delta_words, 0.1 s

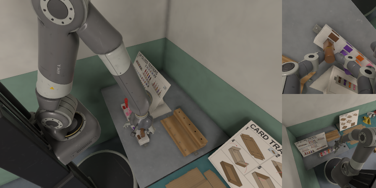R -15 722 432, 1 99 14, -88 -6 46, 19, tips 0 -21 175, 30 94 176, 0 21 178, -30 97 176. Base. Camera 831, -2 72 70, 100 3 0

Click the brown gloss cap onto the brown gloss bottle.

R down 1 tipaway 0 open 5t500496500i500500500m500502500r500500500 B500500500
